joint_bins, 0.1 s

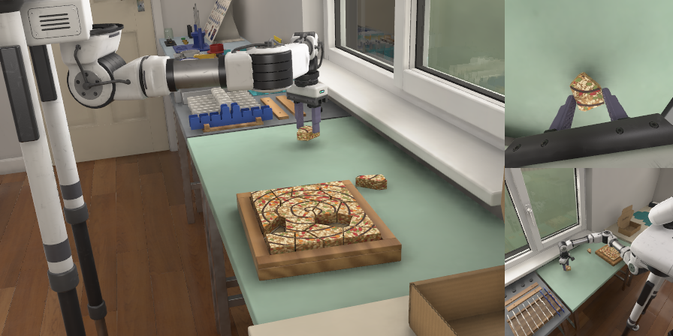R joints 23 91 -93 90 91 -87 39, 757 214 52, 0 0 -100, -47 88 0, 50. Torso joints 568. Base. Camera 320 -1262 542, 17 92 -37, 98 -21 -7

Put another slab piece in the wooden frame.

135 136 130 134 135 127 132 109 124 128 128 128
